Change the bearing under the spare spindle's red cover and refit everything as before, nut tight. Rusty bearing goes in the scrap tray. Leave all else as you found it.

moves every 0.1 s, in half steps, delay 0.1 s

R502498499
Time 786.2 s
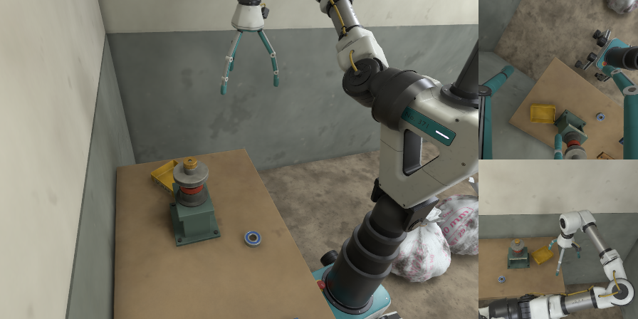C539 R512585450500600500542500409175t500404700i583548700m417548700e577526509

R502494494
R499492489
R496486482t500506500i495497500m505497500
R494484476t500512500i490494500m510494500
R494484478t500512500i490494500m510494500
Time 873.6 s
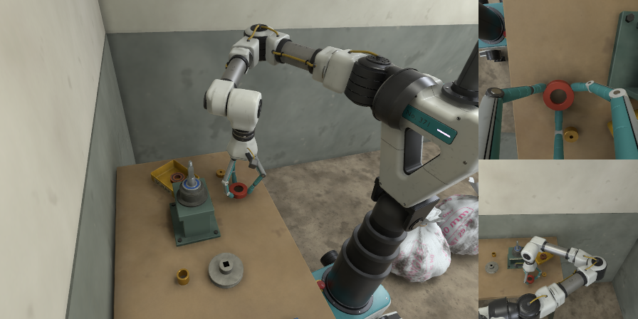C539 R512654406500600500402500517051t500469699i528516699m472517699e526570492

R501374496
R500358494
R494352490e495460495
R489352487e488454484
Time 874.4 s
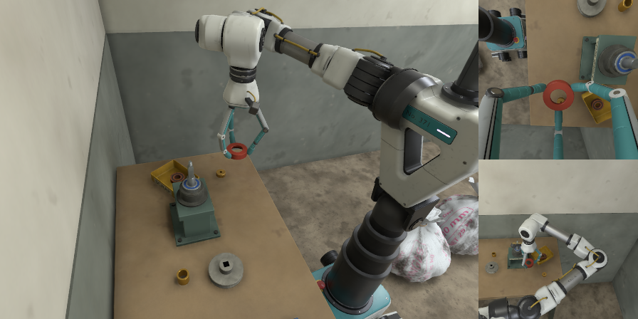C539 R508611402500600500402500517051t500469699i527516699m472517699e523558489

R430402430
R414428417
R404458410
R399484407
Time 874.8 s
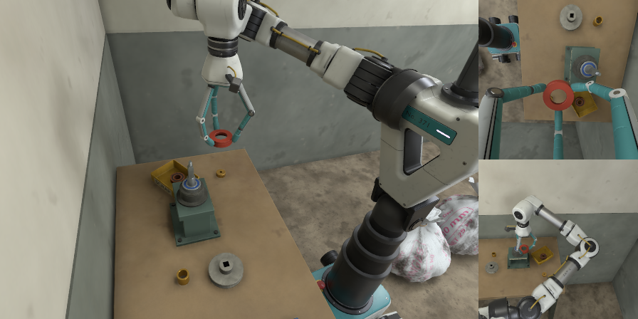C539 R496596391500600500402500517051t500469699i527516699m472517699e515549476

R412508419
R437528440
R466534466
Re496506493
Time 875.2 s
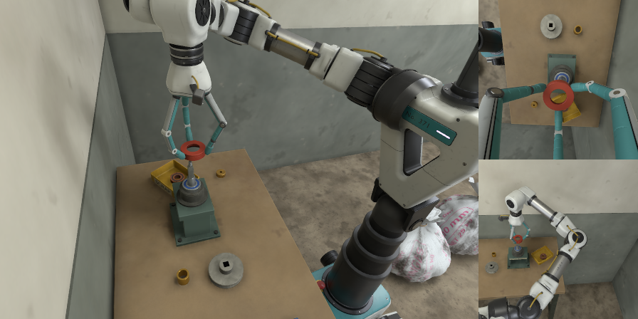C539 R482598379501600501402501517051t500469699i527516699m472517699e508548461

hold
hold
hold
hold
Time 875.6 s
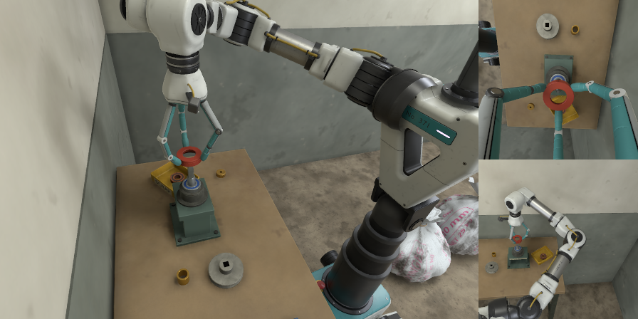C539 R481600378500600500402500517051t500469699i527516699m472517699e507548459

R504508499
R505518497
R504530499
R504534499
R502540499
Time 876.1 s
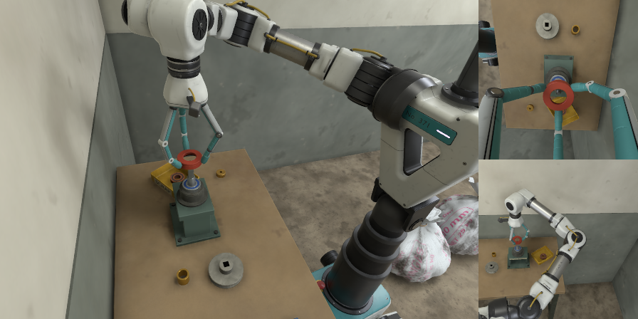C539 R481603377500600500402500517051t500469699i527516699m472517699e507549460

R504544499
R502550499
R502552499
R502548499
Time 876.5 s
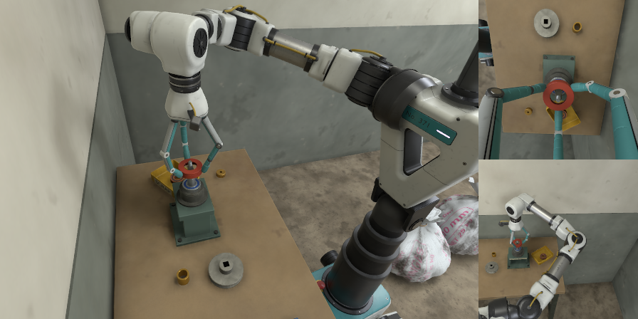C539 R481610378500600500402500517051t500469699i527516699m472517699e507553461

R504542499
R504534499
R504528499
R502524499
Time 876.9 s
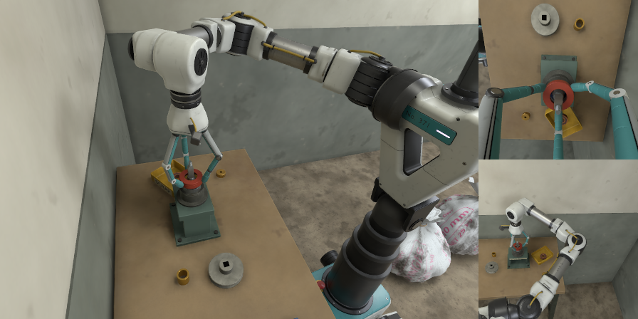C539 R481618377500600500402500517051t500469699i527516699m472517699e507556462

R502520499e502504507
R502514499
Rt500515497m520485494
hold
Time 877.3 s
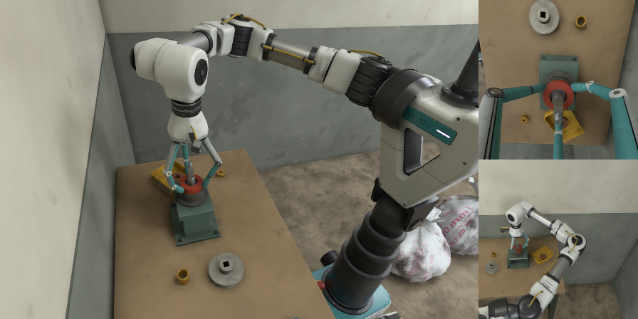C539 R481622377500600500402500517051t500469699i527516699m472517699e507557462

hold
Rt500511498i487492497m515489496
R502498499t500504499i496497499m505496499
Rt500499500i501500500m500501500
Rt500499500i501501500m499501500
R504496499t500499500i502501500m499501500
R504490499t500498500i502501500m498501500
R504472499t500494500i505503500m495502500
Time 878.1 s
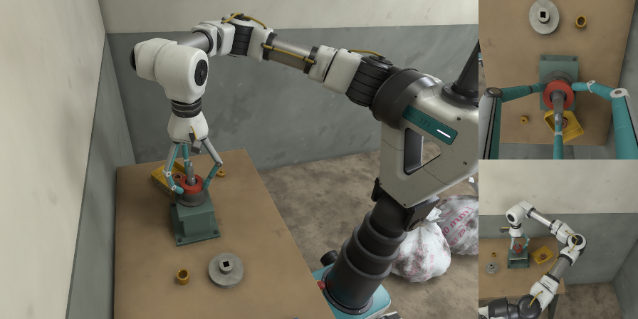C539 R481622377500600500402500517056t500466699i530518699m470518699e507557462

R502450499t500493500i506503500m494503500
R502416499
R502388499t500503501i498498501m503498501
R503376490t500510501i491495501m509495501
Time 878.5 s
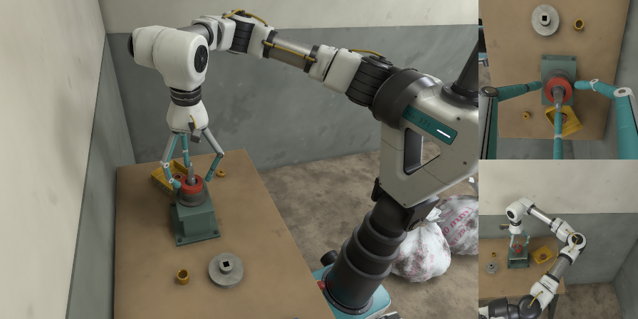C539 R481614378500600500402500517069t500460699i535521699m464521699e507554462

R504382476t500512500i490494500m510494500
R501414440t500503499i496498499m504498499e489456439
R501448403t500509498i490494497m511494497
R501482372t500501500i499499500m501499500
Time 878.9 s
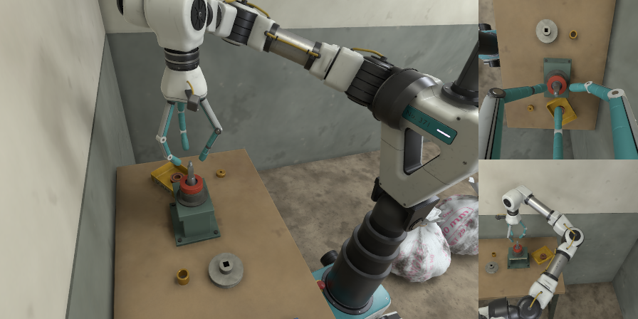C539 R481596373500600500402500517047t500470699i526515699m474515699e506547456

R501504357t500506499i493496499m507495499
R502534362t500498501i502501501m498501501
R501562372i502501501
R501594395m497502501
